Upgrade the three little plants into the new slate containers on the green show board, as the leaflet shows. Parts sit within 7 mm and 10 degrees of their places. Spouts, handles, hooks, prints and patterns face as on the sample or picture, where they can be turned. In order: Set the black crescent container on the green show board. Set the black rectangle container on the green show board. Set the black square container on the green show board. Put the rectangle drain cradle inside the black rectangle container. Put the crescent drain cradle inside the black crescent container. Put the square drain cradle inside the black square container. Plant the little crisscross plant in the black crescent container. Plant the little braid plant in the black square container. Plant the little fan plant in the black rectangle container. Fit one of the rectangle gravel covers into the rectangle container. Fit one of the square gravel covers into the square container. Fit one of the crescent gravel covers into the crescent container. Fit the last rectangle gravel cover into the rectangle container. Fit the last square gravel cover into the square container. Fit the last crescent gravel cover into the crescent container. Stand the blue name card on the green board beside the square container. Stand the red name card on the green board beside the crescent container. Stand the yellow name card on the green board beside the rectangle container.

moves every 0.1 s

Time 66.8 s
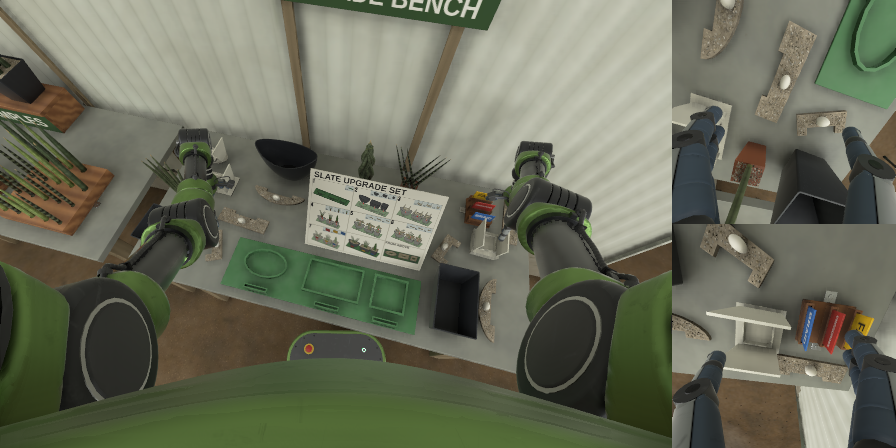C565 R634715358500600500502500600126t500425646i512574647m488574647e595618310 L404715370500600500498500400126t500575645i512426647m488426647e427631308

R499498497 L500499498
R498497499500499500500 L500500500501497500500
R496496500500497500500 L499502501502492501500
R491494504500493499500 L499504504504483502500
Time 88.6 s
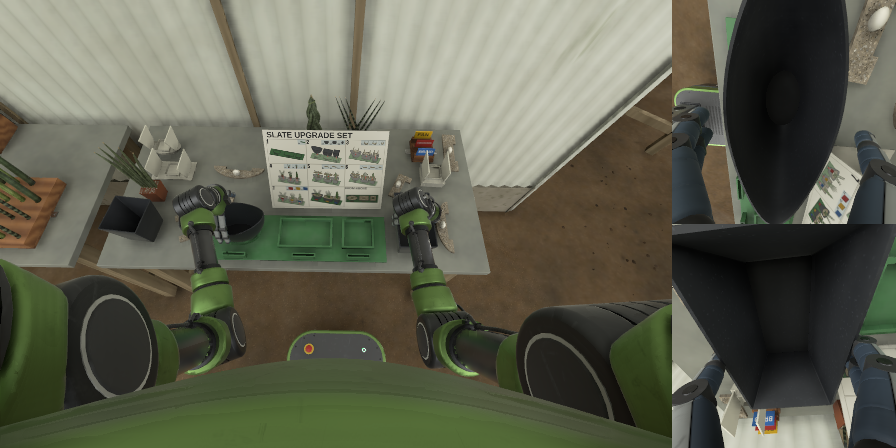C565 R568723359500597526400500499124t500429646i512570647m488570647e555656259 L411717359500600501502499600126t500586639i512416640m488416641e441656260

R457470497499478501500 L462465500499502506500
R442472496499472501500 L442470501499502509500
R433476495499468501500 L430477502499503511500
R428482496500465501500 L423484502499503512500
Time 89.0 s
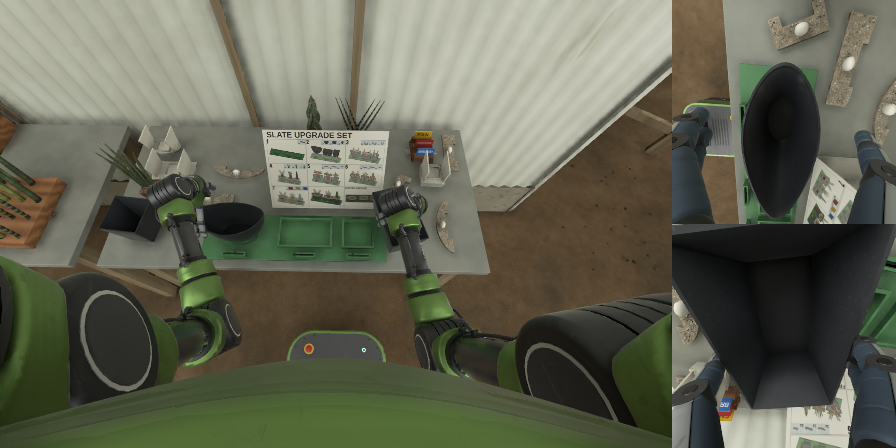C565 R551714359492597524404500470124t500430646i512571647m488570647e554656255 L395707360491600500504500600126t500586639i512416640m488416641e437655265

R426486498500464501500 L421488502500503513500
R426490499500464501500 L420491503501503514500
R426493500500465501500 L420494503502503515500
R425495500500465501500 L420496503502503515500
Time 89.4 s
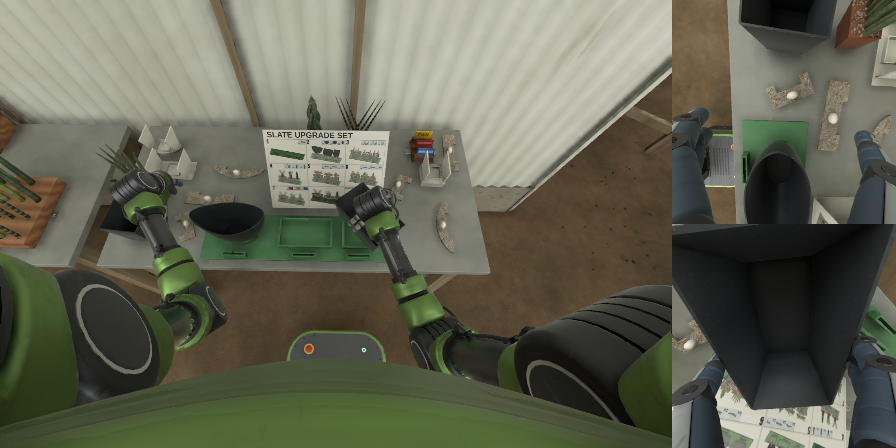C565 R525711358483597518425499434124t500430646i512571647m488570647e553656255 L368704362476597501508501600126t500586639i512416640m488416641e429652272

R425497500500464501500 L421497502502503515500
R425498500501464501500 L421499502502502515500
R425499500501465501500 L423502501502502515500
R425502499501465501500 L431506500502502514500
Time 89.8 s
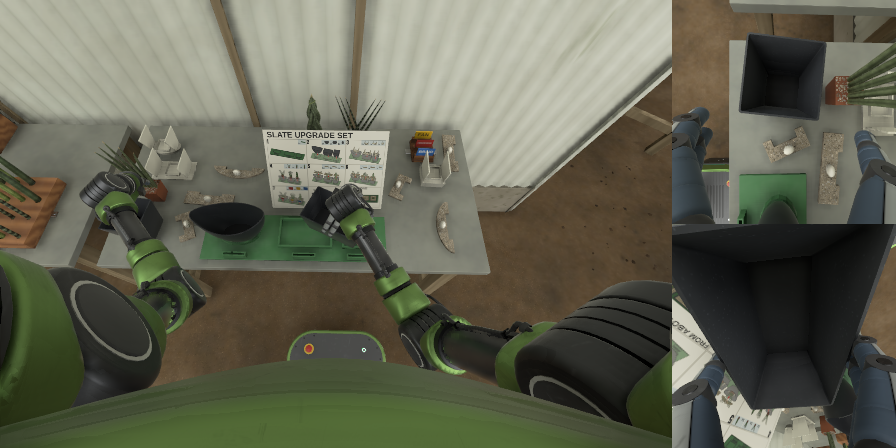C565 R499710358477597510458499409124t500430646i512571647m488570647e547655261 L340704363460592504511500599126t500586639i512416640m488416641e418647278

R428505499501466501500 L443510499502501512500
R439511498501471502500 L465513499501501508500
R454516498501477502500 L484513499
R473518498 L497509498
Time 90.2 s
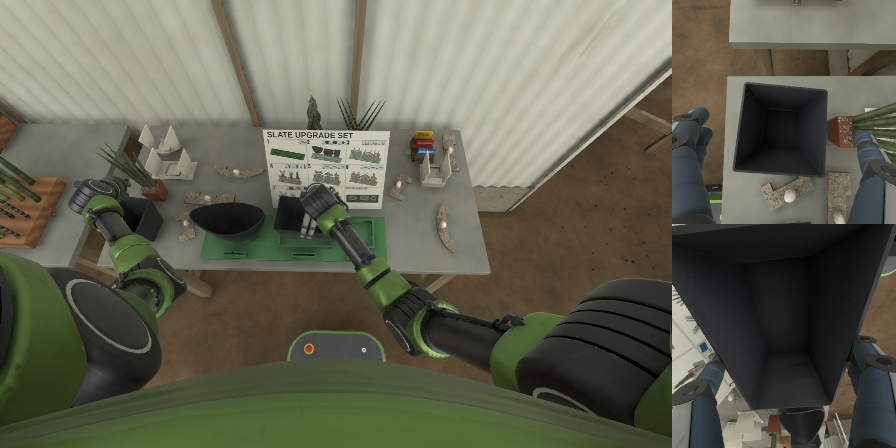C565 R480713358475597503490500401124t500430646i512571647m488570647e541652268 L325707363452587506512500599126t500586639i512416640m488416641e411642282

R489515499500494501500
R498510499 L502499499501500501500
hold
hold
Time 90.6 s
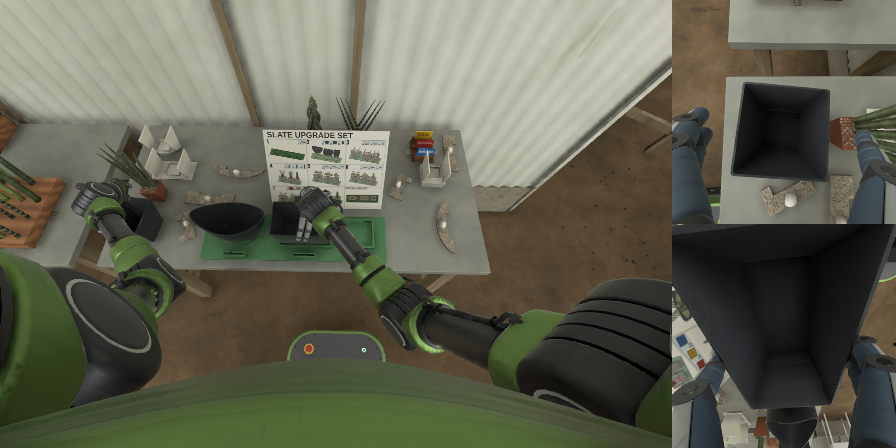C565 R474718358474597500498500400124t500430646i512571647m488570647e539651270 L325709363450587506513500599126t500586639i512416640m488416641e411642282

hold
L501499499
hold
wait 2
R502498499 L502498499
